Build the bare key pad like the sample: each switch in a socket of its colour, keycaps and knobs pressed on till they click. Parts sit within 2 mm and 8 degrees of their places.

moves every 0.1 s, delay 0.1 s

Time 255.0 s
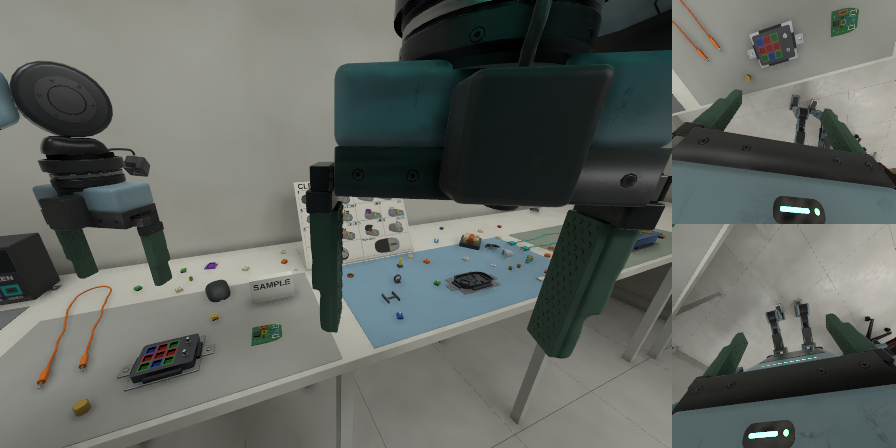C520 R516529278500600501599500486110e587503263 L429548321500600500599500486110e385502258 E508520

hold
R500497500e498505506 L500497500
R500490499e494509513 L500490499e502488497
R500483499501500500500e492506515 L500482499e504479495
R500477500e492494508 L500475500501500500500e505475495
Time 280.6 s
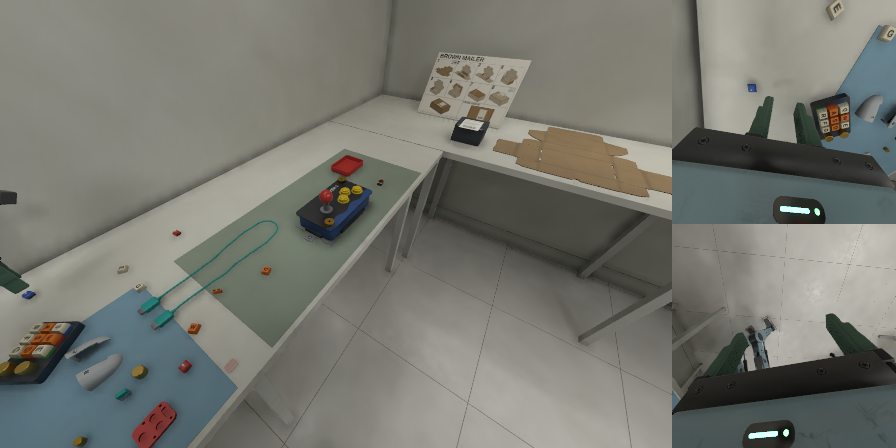C543 R627567279500600500596500471110e649542210 L353598311501600499587499450030e359549235 E500543

L480499528
L485499521
L491500511
hold
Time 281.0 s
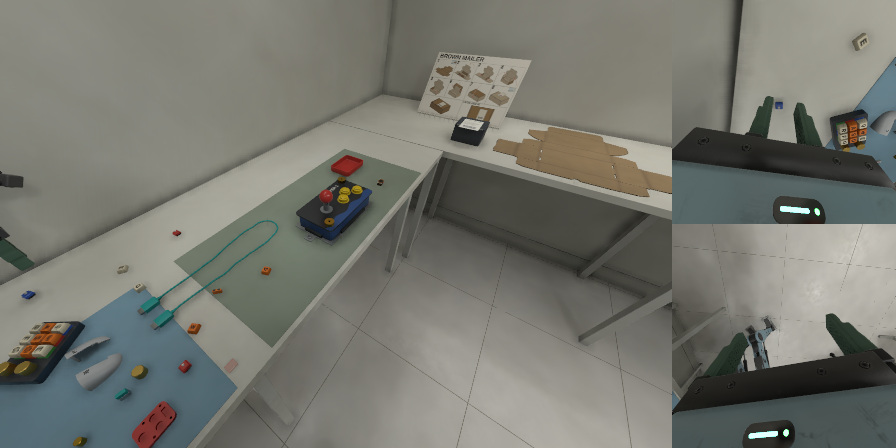C543 R627567279500600500596500471110e649542210 L344598324501600499587499450030e365550250 E500543

hold
L500500500
hold
hold
L497511493500488501500
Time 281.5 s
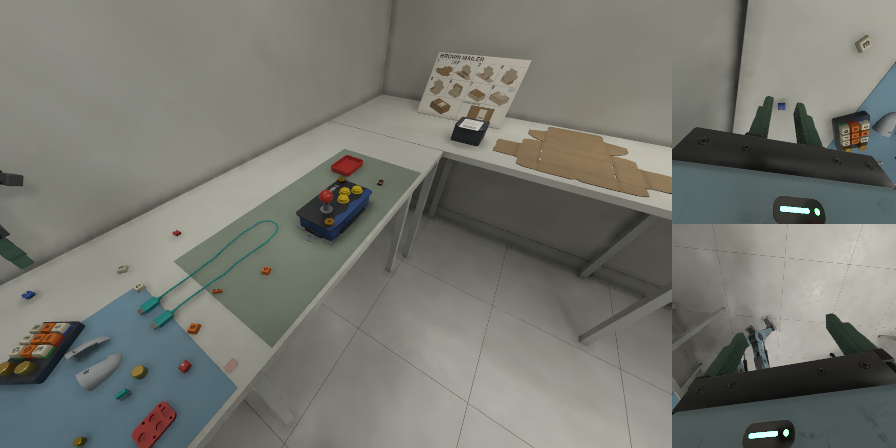C543 R627567279500600500596500471110e649542211 L343598325500600500587500450030e366550251 E500543

L493521486500477501500
L492525484500474500500
L494525487500474500500
L495525490500473500500
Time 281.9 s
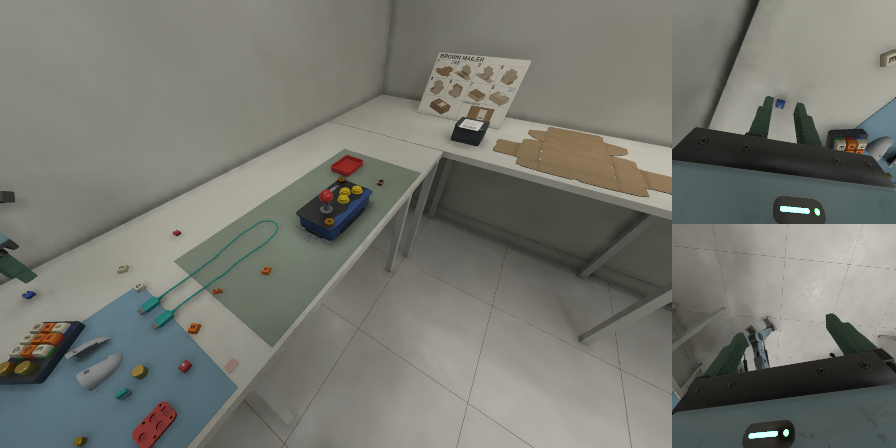C543 R627567279500600500596500471110e649542211 L341607319500600499598500480030e364552247 E500543

L497524492501475500500
L498522495501485500500
L499518499500495500500
L500511500
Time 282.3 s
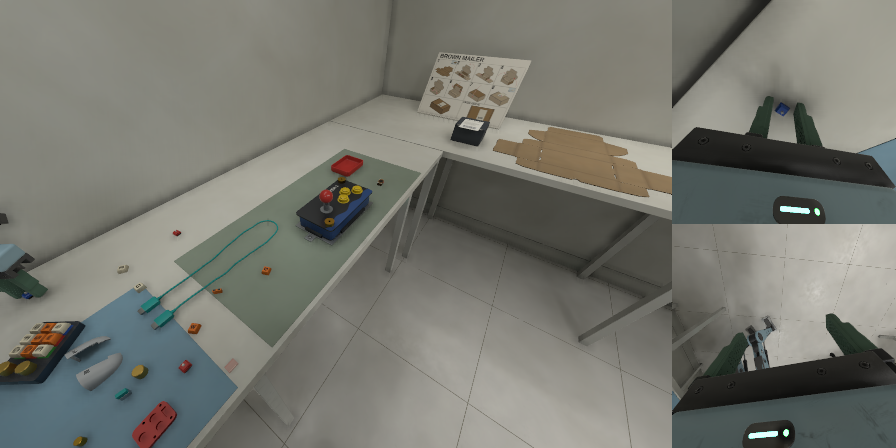C543 R627567279500600500596500471110e649542211 L340616317500600500600500509030e362555243 E500543

hold
hold
hold
hold
L500499501499501501496
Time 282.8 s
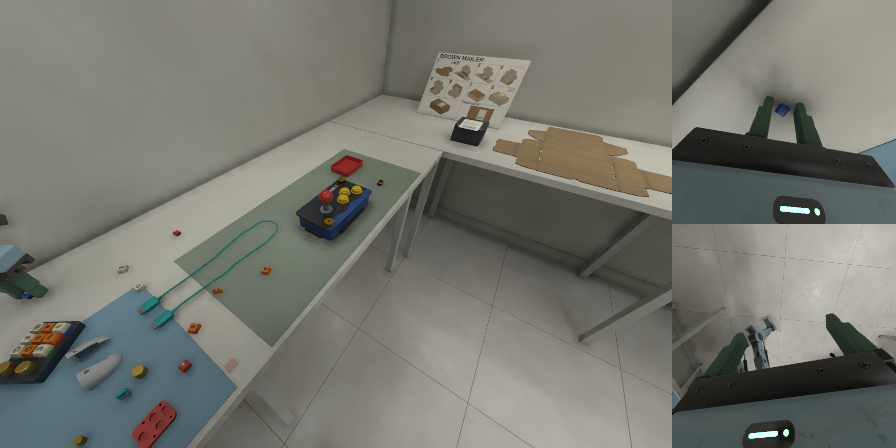C543 R627567279500600500596500471110e649542211 L339616317500600500600500510030e362555244 E500543

L500491501
L500489500500500500500
L500494499
hold
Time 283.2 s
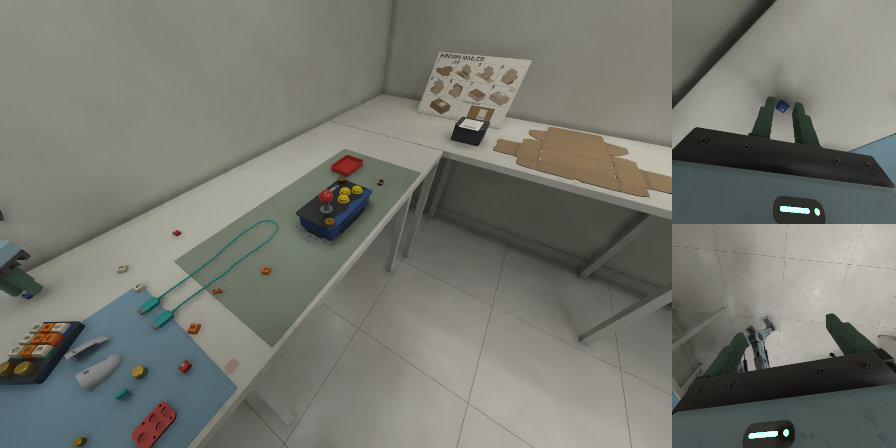C543 R627567278500600500596500471110e649542210 L340614316500600499600500509026e363555243 E500543

L499500501500500500493
hold
L500499500500500500493
hold
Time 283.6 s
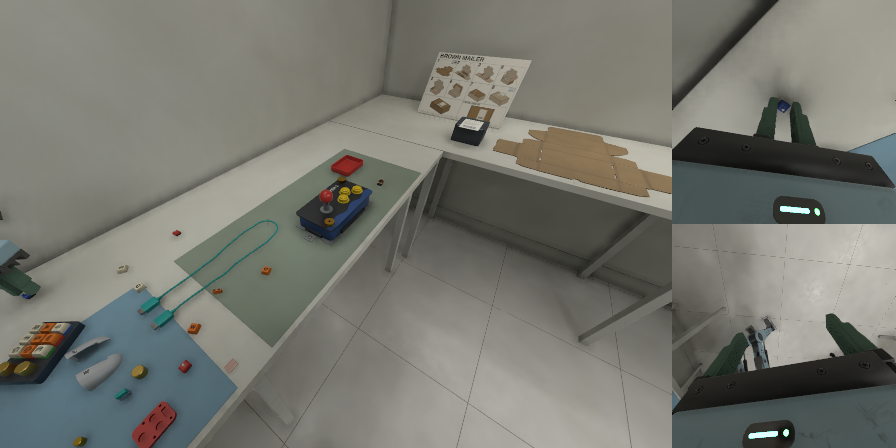C543 R627567279500600500596500471110e649542211 L339613317500600500600500510013e363555243 E500543

L500500500500500500496
hold
L500501500500500500497
hold
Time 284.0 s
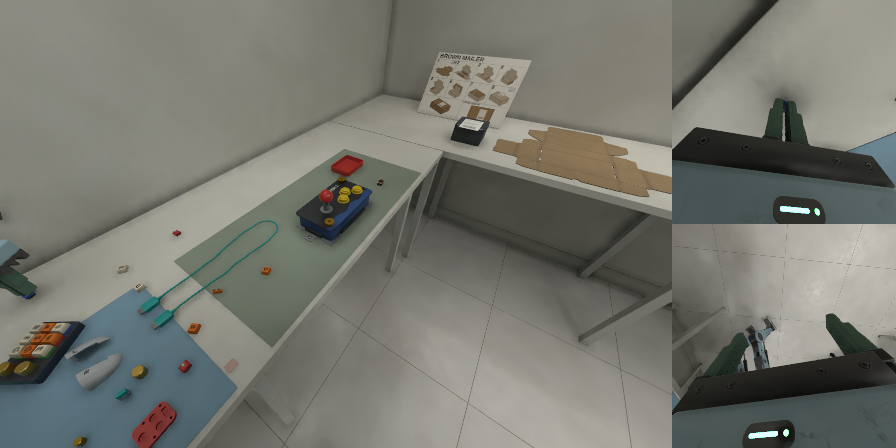C543 R627567279500600500596500471110e649542211 L339613317500600500600500510003e363555243 E500543

hold
L500500500
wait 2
R500513500500497500493 L501488500
R500527500500493500500 L503475500
R500539500500490500500 L513468498
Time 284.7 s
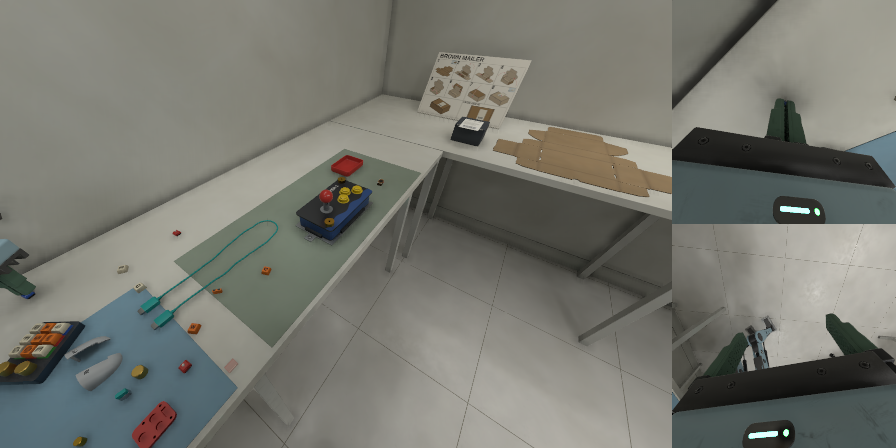C543 R627569279500600500596500472108e649542210 L340612317500600499600500510003e363554243 E500543

R500545500500489500493 L526469497
R500546499500488500500 L540479495500499500500e495491487
R500542500501488500493 L550491493500498500500e495492486
R500533500501490500500 L555498492500498499500e497498492
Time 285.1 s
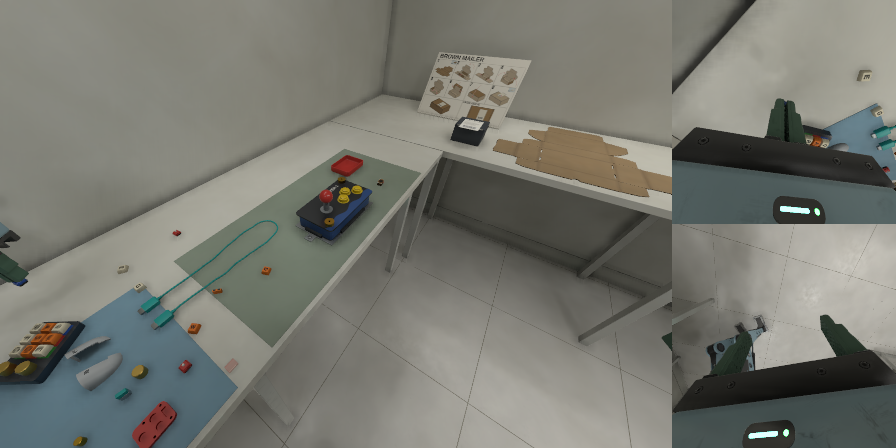C543 R627585279500600499599500486096e649542205 L348600316500600500600500510003e361550239 E500543

R500524500500492500493 L557501493500498499500e499501497
R500512500500495500500 L556501494499497499500
R500504500500499500493 L556501497499497499500
R500500500 L555501506500498499500
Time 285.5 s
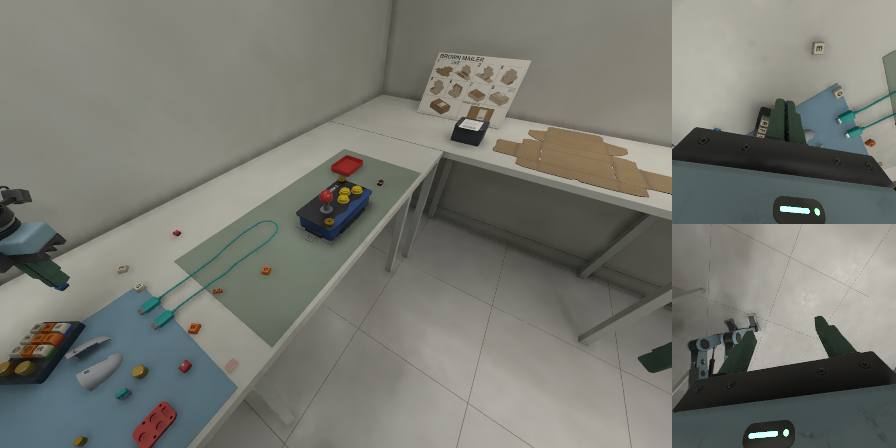C543 R627599278500600500600500501082e649542204 L371599313499600500599501513003e360550237 E500543

R500500500500500500493 L552501516500498499500
L544501522500498500500
R500500500500500500493 L535500523500498500500
L526500519500498500500e513503524
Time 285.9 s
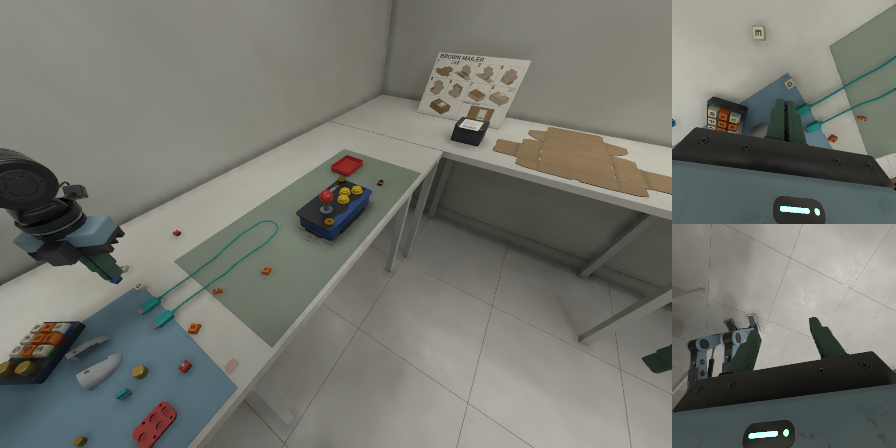C543 R627599278500600500600500501068e649542204 L396599318499600500599501517003e365554248 E500543

R500499500500500500493 L518500513500498500500e510499518
L510500507
R500500500500500501493
hold
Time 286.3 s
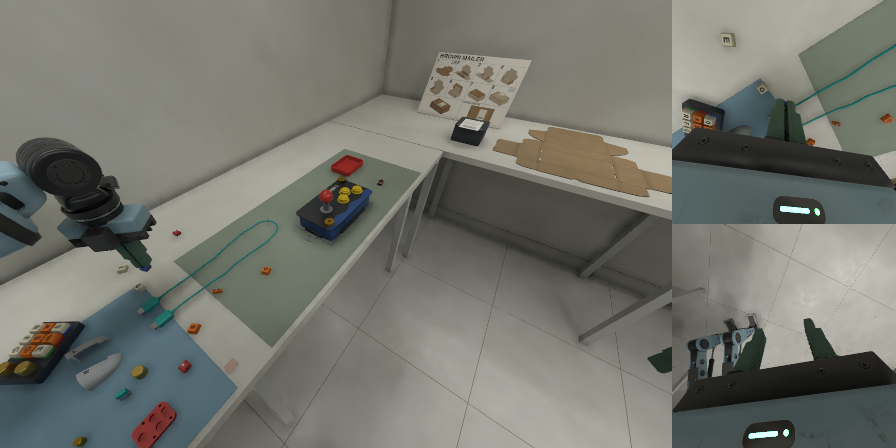C543 R627599278500600500600500501054e649542204 L405599324500600499598500520003e369554257 E500543

R500500500500500500493
L500500500
R500500500500500500493
hold
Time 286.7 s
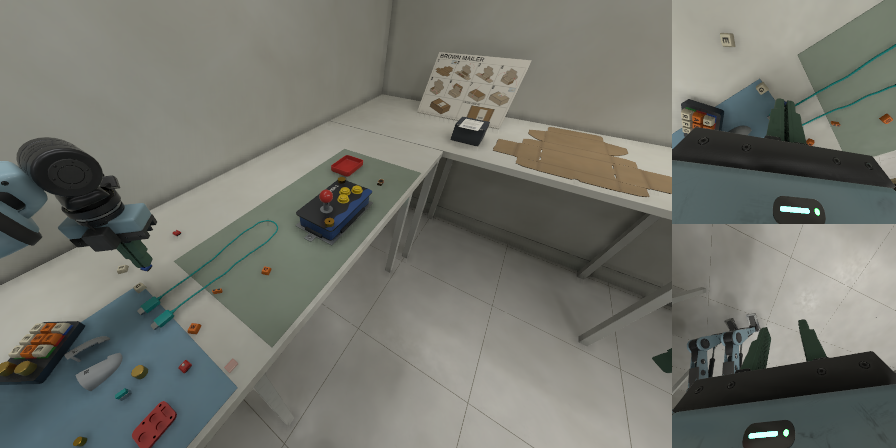C543 R627599278500600500600500501040e649542204 L405599324500600500598500520003e369554257 E500543

R500500500500500500497
hold
B500500504
B500501511
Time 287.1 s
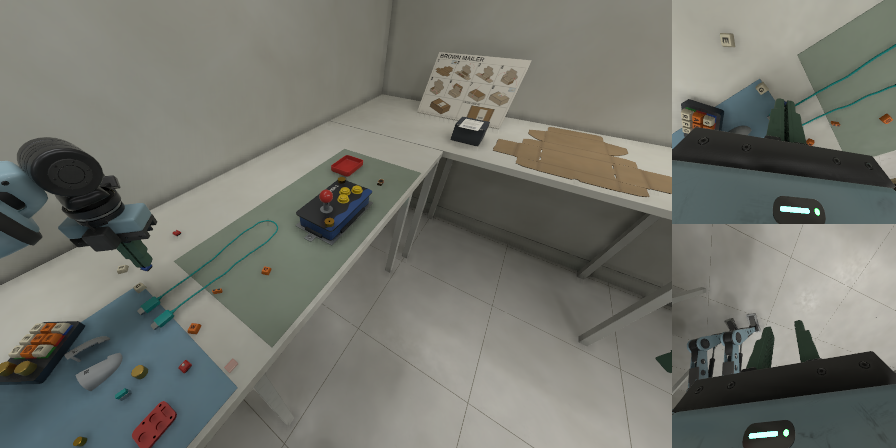C543 R627599278500600500600500501030e649542204 L405599324500600500598500520003e369554257 E500543

B499502519
B499502527
B499502534
B499502541
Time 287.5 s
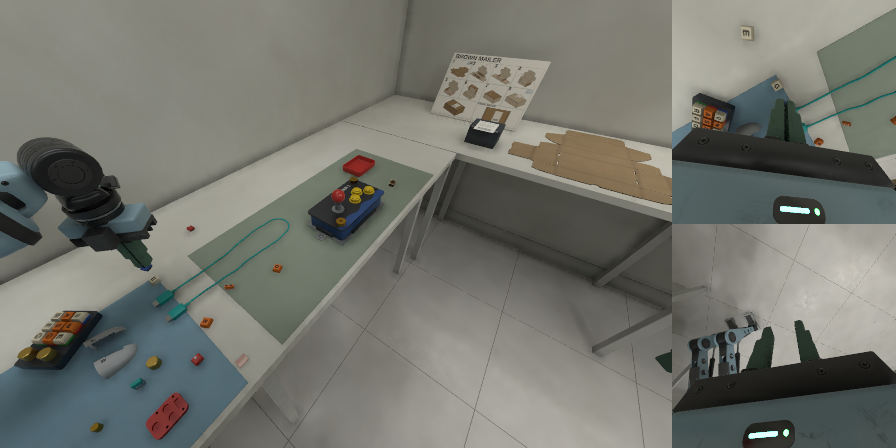C543 R627599278500600500600500501030e649542206 L405599324500600500598500520003e368554255 E500543

B499503547
B499504554
B499504560
B498504566
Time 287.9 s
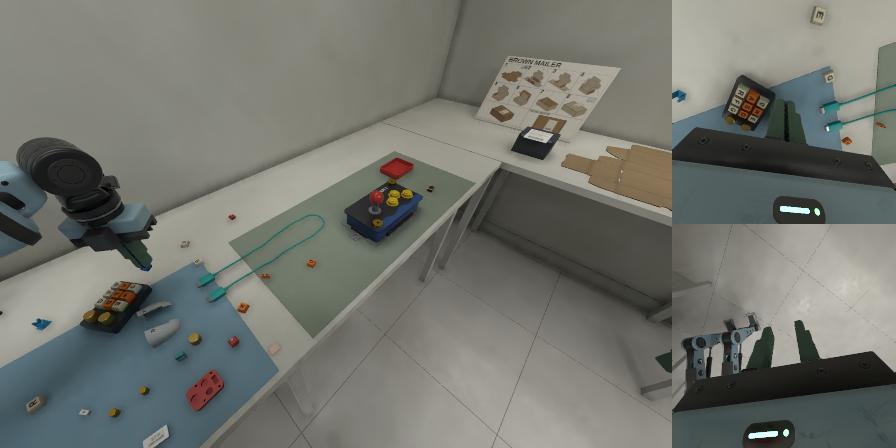C543 R627599278500600500600500501030e649542204 L405599324500600500598500520003e369554257 E500543

B498504569
B498505573
B498505576
B498505579
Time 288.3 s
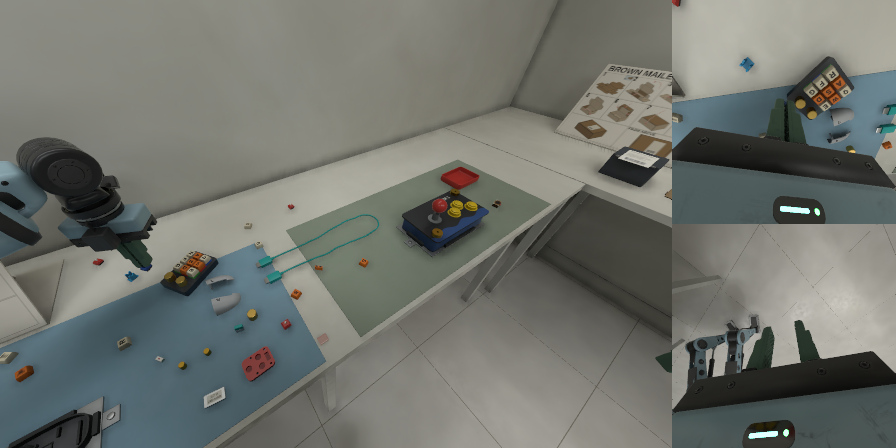C543 R627599278500600500600500501030e649542204 L405599324500600500598500520003e369554257 E500543

B498505581
B498505582
B498505582
B498505582
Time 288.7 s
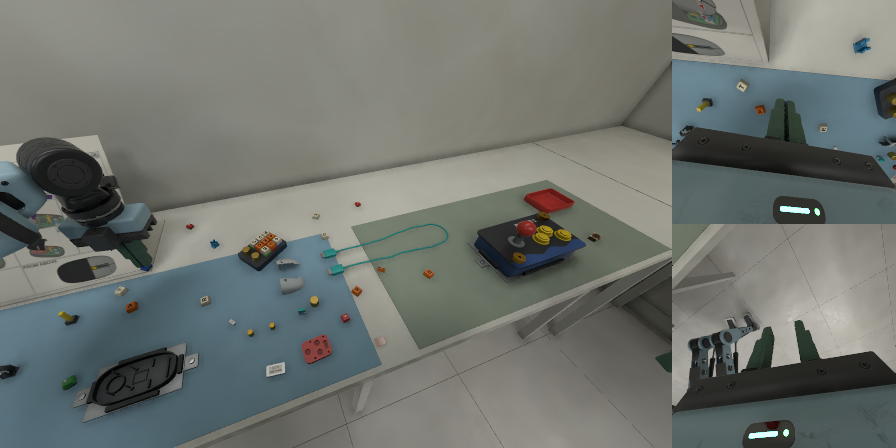C543 R627599278500600500600500501030e649542204 L405599324500600500598500520003e369554257 E500543

B498505581
B498505579
B498505576
B498505572
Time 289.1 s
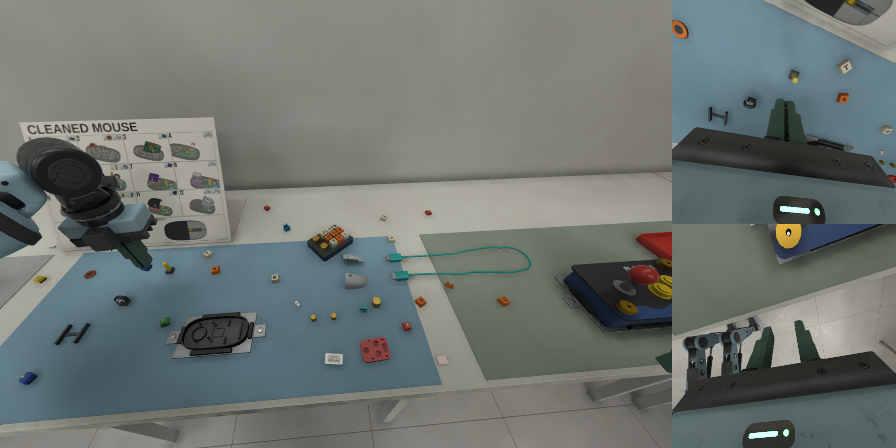C543 R627599278500600500600500501030e649542204 L405599324500600500598500520003e369554257 E500543

B499505569
B499504564
B499504559
B499503553
